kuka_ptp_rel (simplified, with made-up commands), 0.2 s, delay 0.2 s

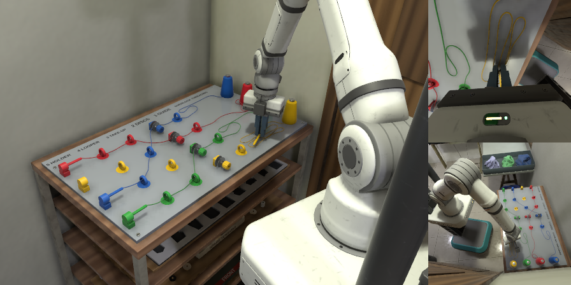R joints 18 43 109 2 29 36, 540 -152 25, -1 2 -100, -83 -56 -1, 6. Torso joints 500. Base. Camera -237 520 649, 70 -46 -55, -53 -85 2

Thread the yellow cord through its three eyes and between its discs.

PTP_REL {A1 -0.42, A2 -0.25, A3 1.20, A4 1.12, A5 -1.02, A6 5.77}
GRIP(0.0)
